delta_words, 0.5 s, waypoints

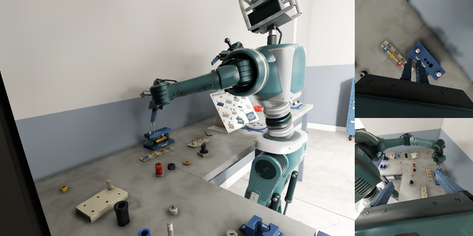R 265 -6 1219, -62 44 -65, -76 -11 64, 110. L -163 279 1107, -30 95 6, 19 0 98, 12. Base. Camera 461, -2 24 97, 100 8 0

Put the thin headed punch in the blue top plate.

R right 0 L right 9 down 10 away 49 cw 5 tipleft 1 close 12 B500500500
